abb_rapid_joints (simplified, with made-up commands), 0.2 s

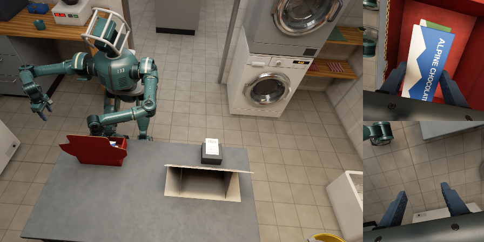R joints 84 76 -67 116 -83 106 -48, 374 -351 162, 0 0 -100, 100 -1 0, 60. L joints 87 10 -84 75 -95 95 -26, 506 5 83, 0 0 -100, 100 0 0, 57. Torso joints 290. Base. Camera 1214 465 1194, -64 -1 -76, -6 100 4
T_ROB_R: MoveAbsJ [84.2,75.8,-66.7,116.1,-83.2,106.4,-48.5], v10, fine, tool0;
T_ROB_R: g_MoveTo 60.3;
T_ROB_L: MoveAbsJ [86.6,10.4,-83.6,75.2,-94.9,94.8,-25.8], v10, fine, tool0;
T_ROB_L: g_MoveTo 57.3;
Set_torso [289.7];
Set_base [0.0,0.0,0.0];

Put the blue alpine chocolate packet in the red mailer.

T_ROB_L: MoveAbsJ [84.7,10.5,-84.8,75.2,-96.4,92.8,-25.9], v150, fine, tool0;
T_ROB_L: g_MoveTo 44.3;
Set_base [0.1,-0.1,0.0];
